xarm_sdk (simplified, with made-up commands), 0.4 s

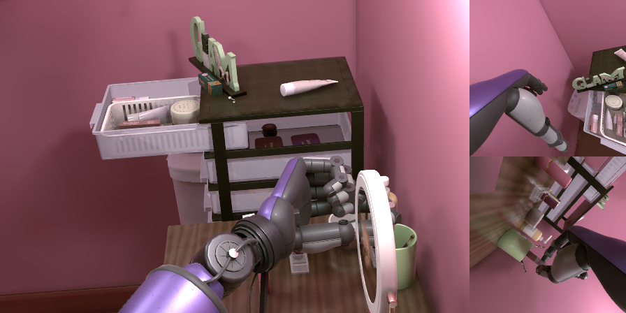R 710 -726 42, 78 -62 -1, 62 78 -6, 0, tips 39 63 218, 38 104 219, 10 62 126, -16 58 117, -34 58 109. L 760 83 343, 0 0 -100, -100 0 0, 168, tips 26 19 216, 37 -182 218, 7 -183 219, -22 -184 213, -49 -181 180. Camera -172 -1313 765, 59 63 -50, 70 -71 -9
right.set_servo_cartesian([709.9, -725.8, 42.2, -104.0, 86.6, -142.2])
right.set_gripper_position(0)
right.move_thumb(39.1, 62.6, 218.1)
right.move_index(37.6, 104.0, 219.1)
right.move_middle(9.6, 61.9, 126.3)
right.move_ring(-15.6, 57.7, 116.9)
right.move_little(-34.0, 58.4, 109.4)
left.set_servo_cartesian([760.4, 82.6, 342.8, 180.0, 0.1, -89.9])
left.set_gripper_position(850)
left.move_thumb(26.4, 18.6, 216.2)
left.move_index(36.8, -182.4, 218.3)
left.move_middle(7.0, -183.0, 219.2)
left.move_ring(-21.9, -183.9, 212.8)
left.move_little(-49.0, -180.9, 180.0)

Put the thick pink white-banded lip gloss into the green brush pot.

right.set_servo_cartesian([709.3, -724.3, 1.3, -111.6, 86.4, -149.7])
right.move_thumb(40.0, 71.9, 215.6)
right.move_index(37.0, 96.4, 216.7)
right.move_middle(9.7, 61.6, 126.8)
right.move_ring(-16.0, 57.6, 117.2)
right.move_little(-32.2, 58.8, 108.9)
left.set_servo_cartesian([760.7, 82.8, 342.9, 180.0, 0.1, -89.9])
